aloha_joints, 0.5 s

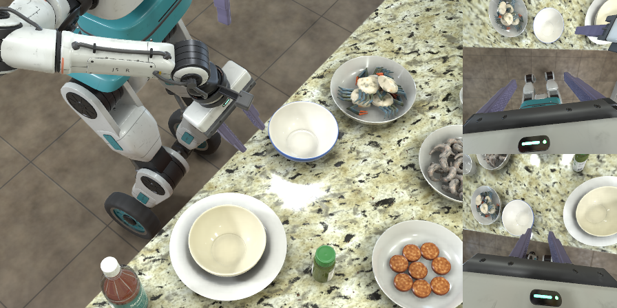R joints -31 135 32 108 128 -53 49, 486 -231 157, 24 24 -94, -21 -93 -30, 45. L joints 129 3 -88 75 -52 102 -103, 370 -42 309, 0 0 -100, 0 -100 0, 128. Torso joints 338. Camera 857 -807 1188, -31 43 -85, 86 51 -5
[2.257, 0.052, -1.542, 1.313, -0.912, 1.788, -1.795, 1.00, -0.543, 2.355, 0.552, 1.880, 2.237, -0.921, 0.861, 0.35, 0.338]

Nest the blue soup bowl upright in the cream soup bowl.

[2.258, 0.052, -1.541, 1.312, -0.911, 1.789, -1.796, 1.00, -0.756, 2.397, 0.635, 1.889, 2.066, -0.727, 1.052, 0.35, 0.337]
